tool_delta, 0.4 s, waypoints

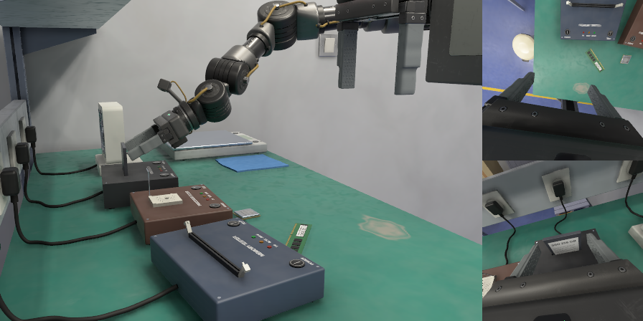R -237 189 929, -84 47 -28, -32 0 95, 90. L 159 28 535, 0 100 0, -33 0 94, 104. Camera 294, 0 23 97, 100 1 0

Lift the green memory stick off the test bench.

R518497437501499501500 L499522536498502550445
